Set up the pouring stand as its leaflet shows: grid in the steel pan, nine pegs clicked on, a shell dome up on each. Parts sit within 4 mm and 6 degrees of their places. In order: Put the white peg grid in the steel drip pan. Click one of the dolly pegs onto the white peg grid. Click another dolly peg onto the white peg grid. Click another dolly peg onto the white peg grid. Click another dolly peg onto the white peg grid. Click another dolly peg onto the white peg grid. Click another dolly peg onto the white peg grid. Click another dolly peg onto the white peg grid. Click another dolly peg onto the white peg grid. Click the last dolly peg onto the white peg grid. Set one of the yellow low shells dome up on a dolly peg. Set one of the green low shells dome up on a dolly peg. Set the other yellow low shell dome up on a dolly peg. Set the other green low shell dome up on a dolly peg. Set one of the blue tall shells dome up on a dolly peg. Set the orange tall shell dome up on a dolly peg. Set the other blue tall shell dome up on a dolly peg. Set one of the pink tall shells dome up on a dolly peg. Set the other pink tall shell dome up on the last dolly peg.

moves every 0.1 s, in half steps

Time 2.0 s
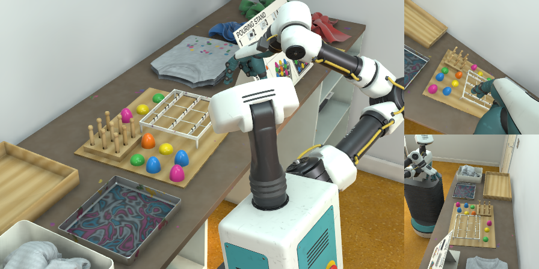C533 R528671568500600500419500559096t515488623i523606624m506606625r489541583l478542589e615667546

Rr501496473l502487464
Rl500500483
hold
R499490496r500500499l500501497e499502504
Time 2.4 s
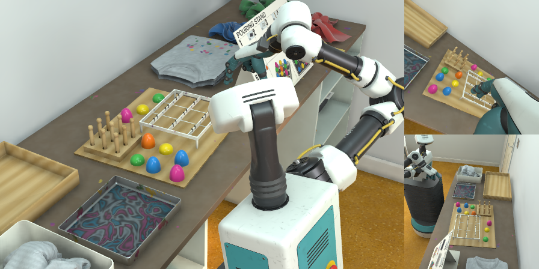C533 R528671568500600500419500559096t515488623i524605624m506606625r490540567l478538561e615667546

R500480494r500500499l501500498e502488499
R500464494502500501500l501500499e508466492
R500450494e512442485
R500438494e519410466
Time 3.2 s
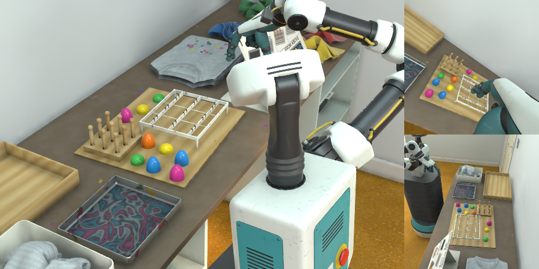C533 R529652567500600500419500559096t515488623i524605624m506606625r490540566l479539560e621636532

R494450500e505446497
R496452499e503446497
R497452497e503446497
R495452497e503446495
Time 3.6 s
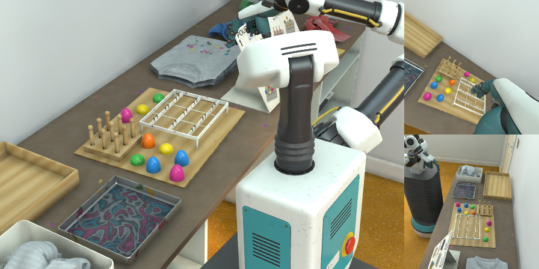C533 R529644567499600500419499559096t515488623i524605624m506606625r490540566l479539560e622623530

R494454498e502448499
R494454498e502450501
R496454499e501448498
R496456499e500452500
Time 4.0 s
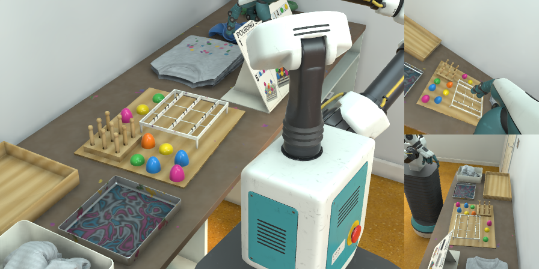C533 R529635567499600500419499559096t515488623i524605624m506606625r490540566l479539560e622611527

R494460498e501460504
R494468498501500498500e503478519
Re503496528
R494492500
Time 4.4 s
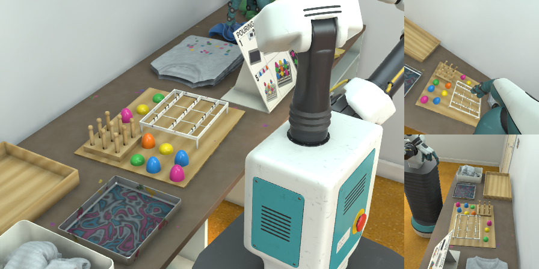C533 R529630567500600500419500559096t515488623i524605624m506606625r490540566l479539560e622604528

hold
R496496499
R497494497500500500500
hold
hold
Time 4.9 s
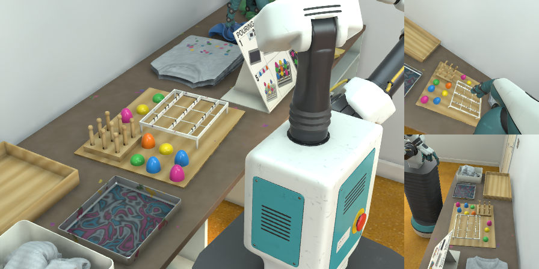C533 R528631567500600500419500559096t515488623i524605624m506606625r490540566l479539560e622604529

R496494501
R492496508499500502500
R487500517501500504500
R483504526502500507500
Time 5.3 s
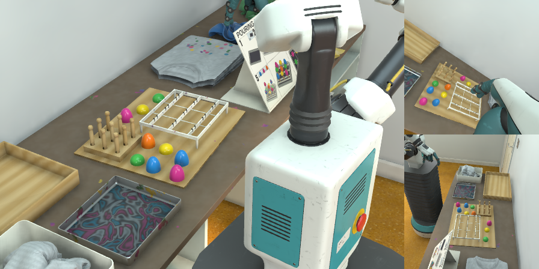C533 R527631570498600500419498559096t515488623i524605624m506606625r490540566l479539560e622605530

R478508537502500509500
R473512547501500511500
R470518552501502511500
R468524558501504513500
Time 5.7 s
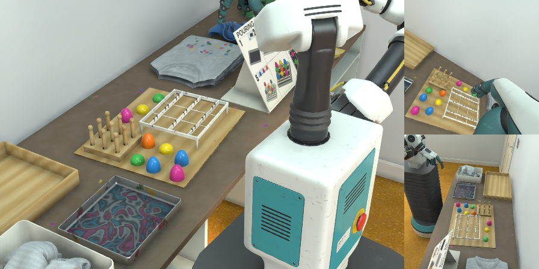C533 R523635579491600501420492559096t515488623i524605624m506606625r490540566l479539560e619615539

R465532563501506513500
R464540567500506515500
R464550567500508515500
R464558565498510514500
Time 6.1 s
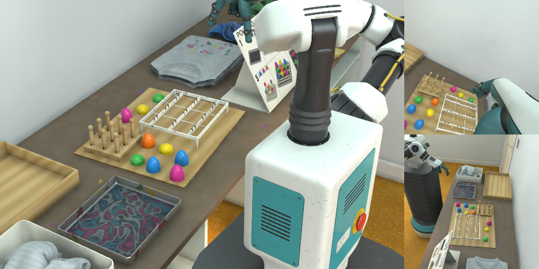C533 R516644593481598501424485563096t515488623i524605624m506606625r490540566l479539560e614632550

R467564564497512512500e462598533
R470568558497514510500e463588521
R470572550497514510500e460596516
R472576542496514507500e464594511
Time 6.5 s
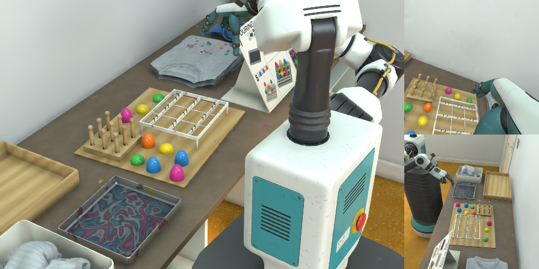C533 R511659604475597500431482570096t515488623i524605624m506606625r490540566l479539560e606651556

R476574537497512505500
R482568530497512503500
R484560521495510503500
R488550513495508503500
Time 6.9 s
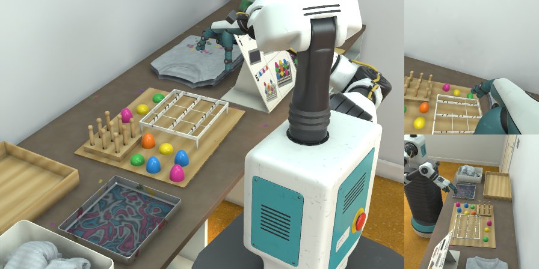C533 R507673610472596498437483575096t515488623i524605624m506606625r490540566l479539560e599667556

R492536508498506501500
R495522505
R498510501500504500500
hold
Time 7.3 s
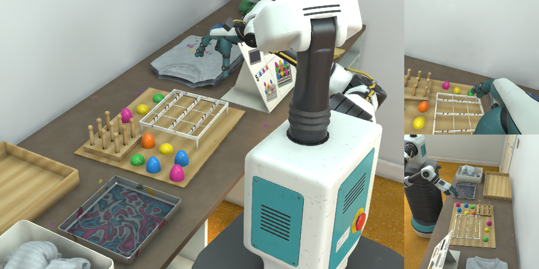C533 R506677611471596498439483577096t515488623i524605624m506606625r490540566l479539560e597672555

R499496498
hold
hold
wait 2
R499494496
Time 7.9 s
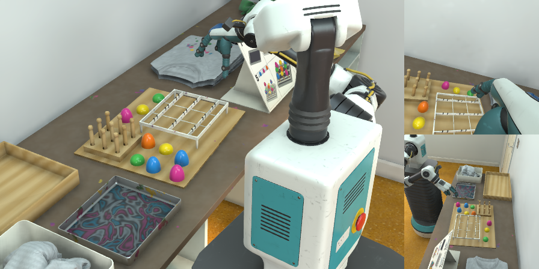C533 R506677611471596498439483577096t515488623i524605624m506606625r490540566l479539560e597672555

R497492495
R497492495
hold
hold
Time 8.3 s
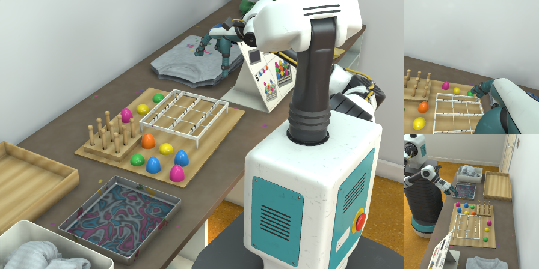C533 R506677611471596499439483577096t515488623i524605624m506606625r490540566l479539560e596673555

R502522499501502498500t500503501i500496501m500496500
R504550501500504494500t500511501i500492501m500489500
R508578500498506491500t500510501
R513594499499510489500t500506500i500495500m500495500
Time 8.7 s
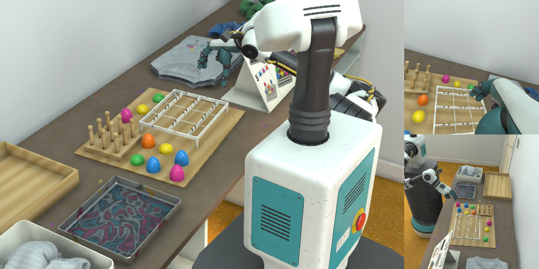C533 R507688611475597499441486579084t515498624i524597625m506596625r490540566l479539560e597676554

R519606497501512488500t500503500m500498500
R522608494501512488500t500501500i500498500
R525602490501510488500
R524590488501508490500t500499500
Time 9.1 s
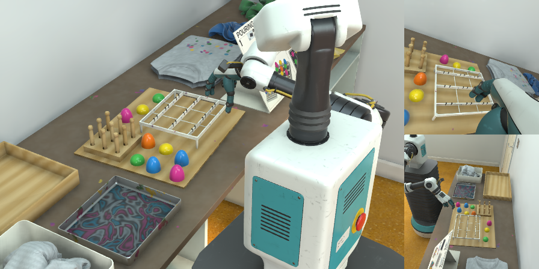C533 R512709610483599500446490584082t515499624i524595625m506595625r490540566l479539560e600684548

R522574489500506492500
R517556490500504494500
R510530494
hold
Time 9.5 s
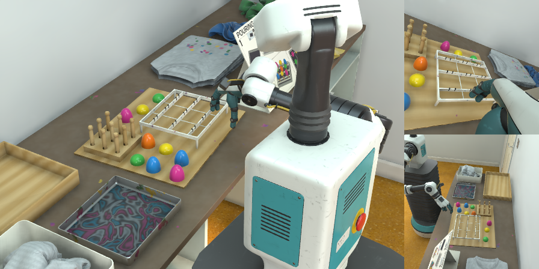C533 R516719609486599500448492585082t515498624i524595625m506595625r490540566l479539560e602689544

R501498498
hold
hold
B500499501
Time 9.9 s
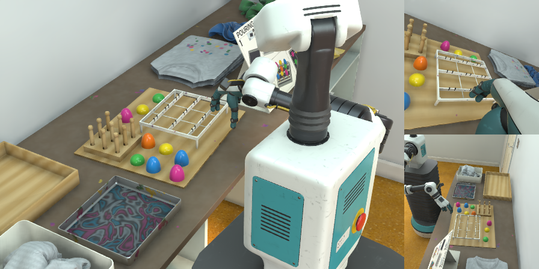C533 R516719609486599500448492585082t515498624i524595625m506595625r490540566l479539560e602688544

B499496503
B498492507
B497487512
B497483516
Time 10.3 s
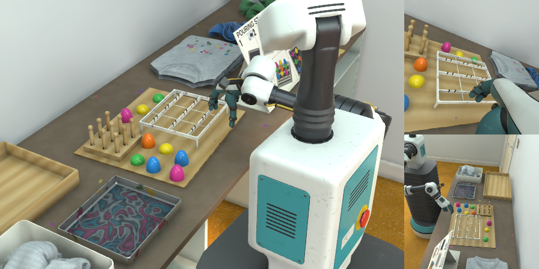C533 R514719611486599500445492583082t515498624i524595625m506595625r490540566l479539560e602688548

B496479519
B495475522
B494471526
B493468529
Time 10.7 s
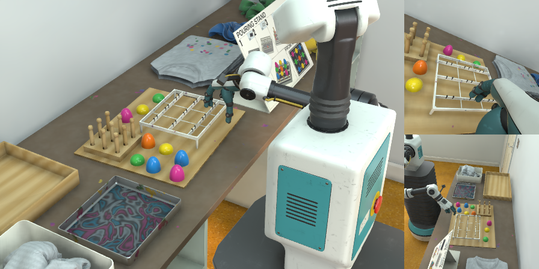C533 R511719617487599499440492579082t515498624i524595625m506595625r490540566l479539560e603688559

B493464531
B493462534
B493460536
B492457538
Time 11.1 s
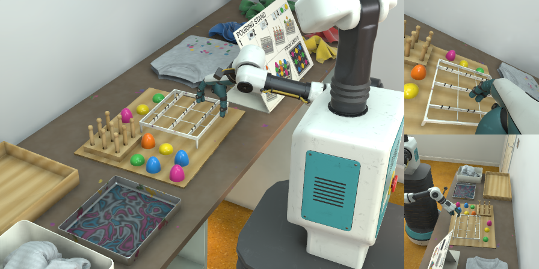C533 R506719623487599498433492574082t515498624i524595625m506595625r490540566l479539560e603688575

B492455540
B491454541
B491454541
B491453542
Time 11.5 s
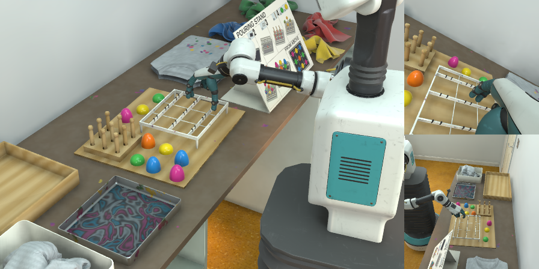C533 R498719632487599496423492564082t515498624i524595625m506595625r490540566l479539560e601688596

B492452543
B492453542
B492454541
B491455540
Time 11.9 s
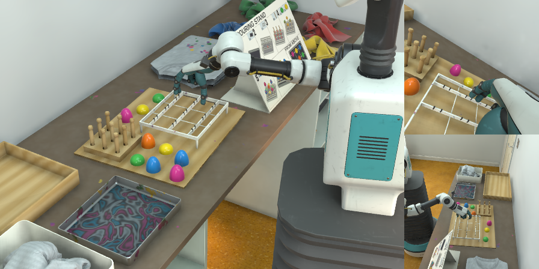C533 R489719639488599494416492554082t515498624i524595625m506595625r490540566l479539560e595688616

B492457538
B492459537
B492461535
B493464532
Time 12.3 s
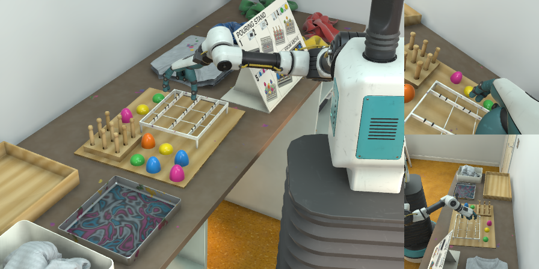C533 R480719645488599493411492544082t515498624i524595625m506595625r490540566l479539560e589688633

B494467529
B494470527
B495474524
B496478520
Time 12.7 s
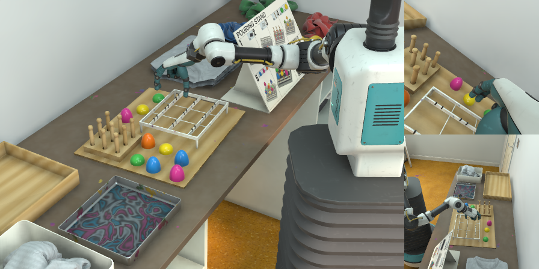C533 R474719648489599492407492537082t515498624i524595625m506595625r490540566l479539560e582688645

B496482516
B497487512
B498491508
B499495504
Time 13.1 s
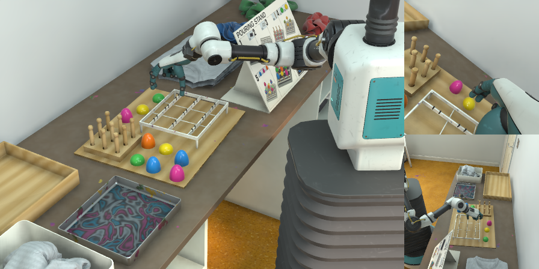C533 R471719649489599492406492534082t515498624i524595625m506595625r490540566l479539560e579689651

hold
R500496497
hold
hold
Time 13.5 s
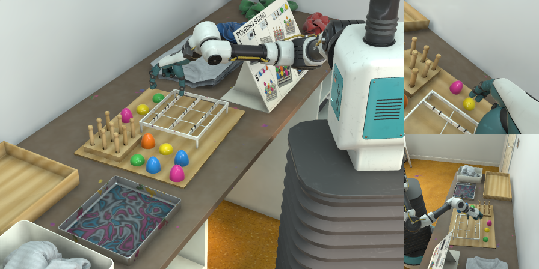C533 R471719649489599492406492534082t515498624i524595625m506595625r490540566l479539560e579688652

hold
R510512500505504496500
R520526500508506491500
R525542504510508487500
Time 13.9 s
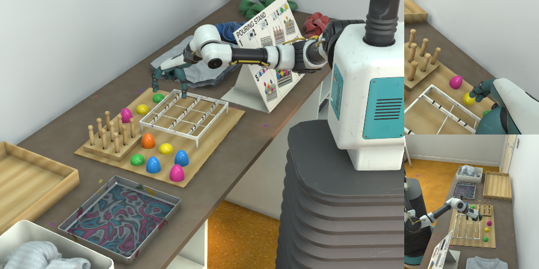C533 R474722649492600495407495536082t515498624i524595625m506595625r490540566l479539560e580690650

R523548508510510487500
R520548510507510490500
R514538509503508490500
R508522504502506493500
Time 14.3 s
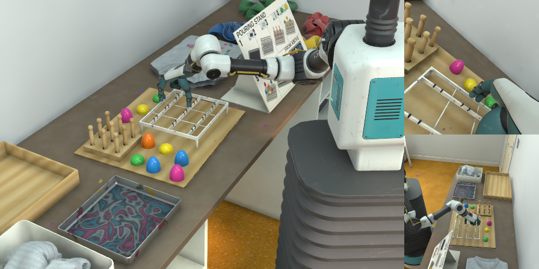C533 R477731652500600499409500542082t515498624i524595625m506595625r490540566l479539560e580698645

hold
hold
R502496499
hold
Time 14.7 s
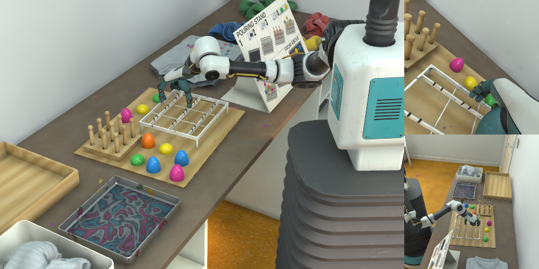C533 R478732652500600500410500543082t515498624i524595625m506595625r490540566l479539560e579699644

hold
R499512496
R498528494
R498538494
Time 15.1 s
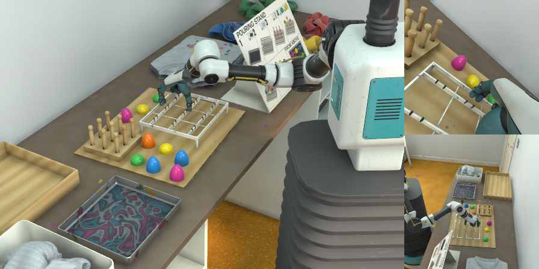C533 R477736651500600500410500543082t515498624i524595625m506595625r490540566l479539560e579701642

R500534497
R500522497
hold
hold
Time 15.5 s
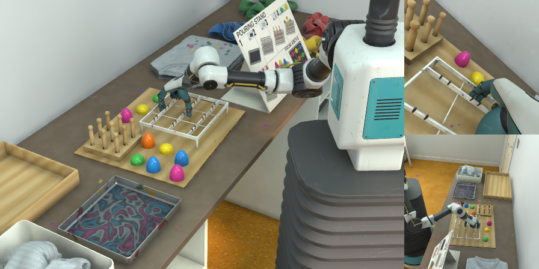C533 R477740651500600500410500543082t515498624i524595625m506595625r490540566l479539560e579705638

R502496499
hold
Rt500505500i500495500m500495500
hold
Rt500505500i500495500m500495500
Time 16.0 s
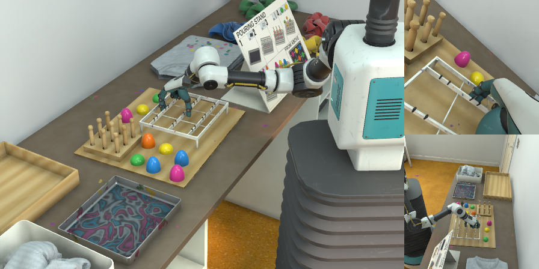C533 R477740651500600500410500543075t515502624i524591625m506592625r490540566l479539560e579704639

Rt500505500i500495500m500495500
Rt500505500i500499500m500495500
Rt500501500i500501500m501500500
Rt500511500i500495500m500496499r500500499l500501499
Rt501522499i499489500m500490499r500500497l500500497
Rt501531497i499484500m499485498
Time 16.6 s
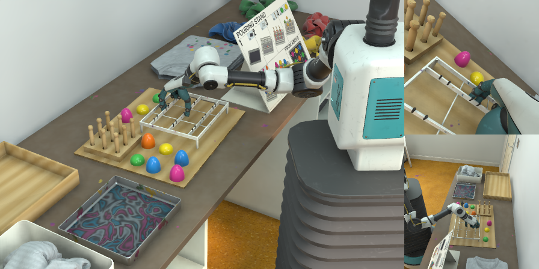C533 R477740651500600500410500543068t515506624i524589625m506589625r490540565l479539559e579704639

Rr500500497l501500497
R500486497t502531496i499484499m499484498r500500497l501501497
R500470497r500500497
R500454497r500500497l500500498
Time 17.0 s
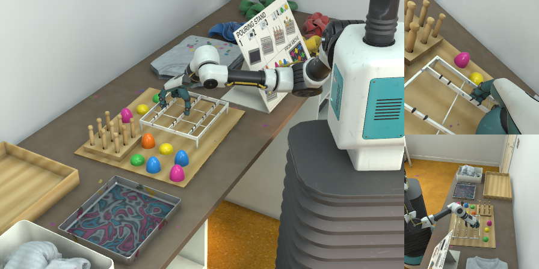C533 R477739651500600500410500543066t515506625i523587625m506587625r490540562l479540555e579704640

R502448499m500486498r500500497l500500498
R500444497
R500444497r500501498l500501498
R498446494500504503500
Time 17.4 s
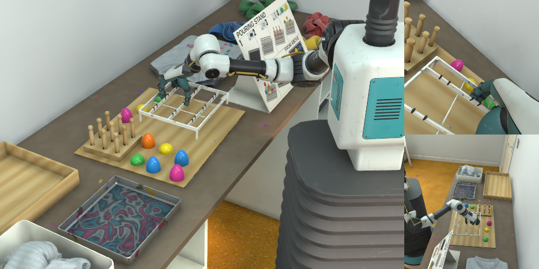C533 R477729651500600500410500543066t515506625i523587625m507587625r490540558l479540553e579698645

R494450489501514504500
R488456481500522507500r500501499l500501499
R485460474502530509500
R484466469503536510500
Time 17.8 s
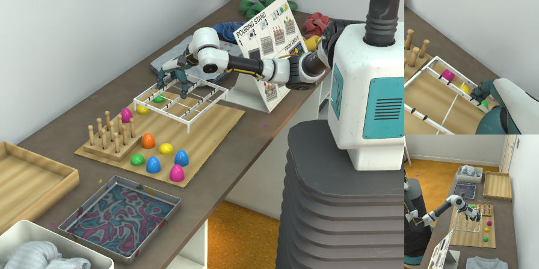C533 R475721649495600501416495554066t515506625i523587625m507587625r490541557l478541551e574702640

R486468465503538510500i500486500m499486498r499501499
R486470461502538509500
R482468453500538507500
R479466446499538506500
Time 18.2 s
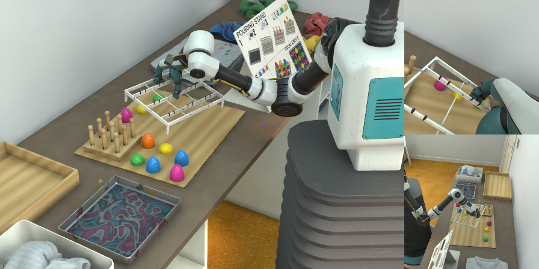C533 R472715642489599504433490574066t515506625i523587626m506587625r490542556l478541551e562712621

R479464438498534504500
R482464439498528501500
R487468445498522501500
R493476460498514501500
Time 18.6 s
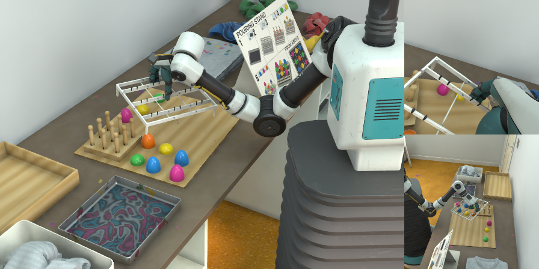C533 R467709631488599505449489586066t515506625i523587626m506587625r490542556l478541551e548714600

R497486480
hold
hold
hold
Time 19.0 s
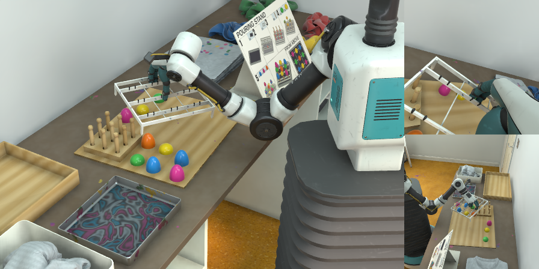C533 R467708628488599505452490587066t515506625i523587626m506587625r490542556l478541551e546714597

hold
R503494498 B499500504
B495499515
B490498531
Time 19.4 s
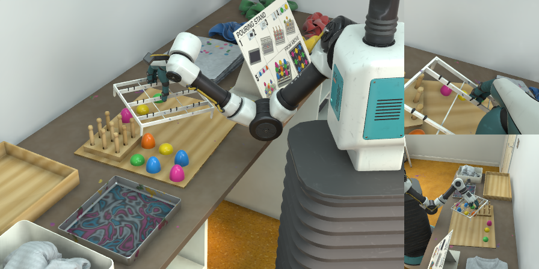C533 R466708626488599505450490586066t515506625i523587626m506587625r490542556l478541551e545714596

B485497546
B481496557
B479495566
B478494570
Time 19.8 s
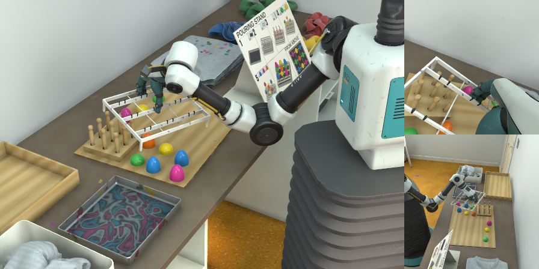C533 R461708606487599503437489577066t515506625i523587626m506587625r490542556l478541551e544714589

B478495568
B479495563
B482496555
B487497542
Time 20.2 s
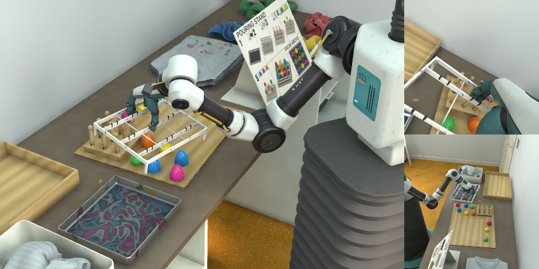C533 R459708582487599500424489564066t515506625i523587626m506587625r490542556l478541551e544714581

B492498527
hold
hold
hold
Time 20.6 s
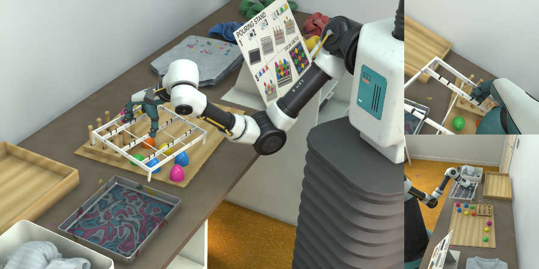C533 R458708576487599500421489560066t515506625i523587626m506587625r490542556l478541551e543714579

hold
hold
R503496497
R493504479500500498500
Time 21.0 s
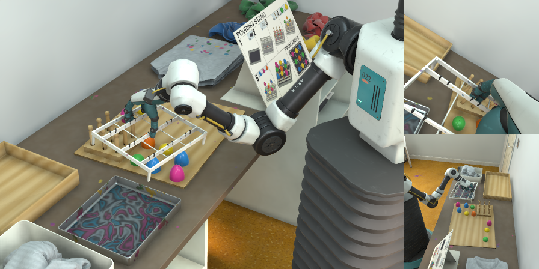C533 R458708576487599500421489560066t515506625i523587626m506587625r490542556l478541551e543714579

R482514457499500496500
R473524434501496494500
R471530418503494493500
R468532407502490491500
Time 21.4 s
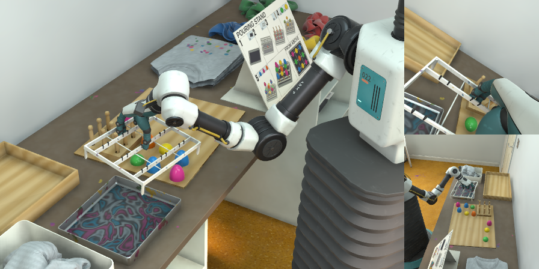C533 R453713565490600500419492558066t515506625i523587626m506587625r490542556l478541551e542712568

R468534403502488491500
R466538403500484492500
R466540405501484494500
R468542415499486494500
